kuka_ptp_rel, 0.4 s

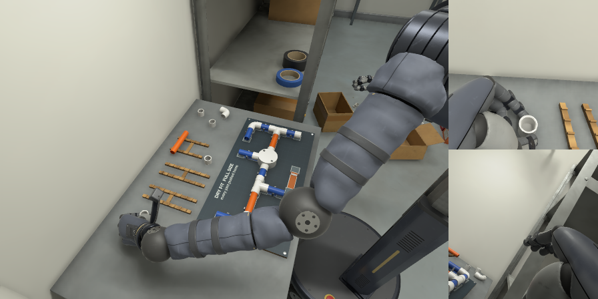R joints -47 39 -19 122 -4 33 13, 258 -102 151, 61 61 -50, 36 35 86, 96, tips 15 -12 123, 21 106 124, 4 106 125, -13 107 122, -28 104 102. L joints -5 42 33 46 92 -44 -20, 407 682 18, 48 -42 -77, -66 -75 0, 10, tips 15 -29 124, 16 -63 125, 6 -44 67, -10 -40 59, -21 -40 54. Torso joints 841. Camera -36 718 700, 54 -41 -73, -61 -79 -1

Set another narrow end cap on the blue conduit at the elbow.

R: PTP_REL {A1 -0.12, A2 0.04, A3 0.07, A4 0.14, A5 0.01, A6 -0.03, A7 -0.03}
L: PTP_REL {A1 -7.95, A2 3.40, A3 -0.46, A4 11.12, A5 -0.73, A6 0.22, A7 10.40}
L: GRIP(0.0)
L: SET_middle({middle_x 0.0, middle_y 0.0, middle_z -2.4})
L: SET_ring({ring_x 0.1, ring_y -0.8, ring_z -1.8})
L: SET_little({little_x -0.5, little_y -1.4, little_z -2.5})
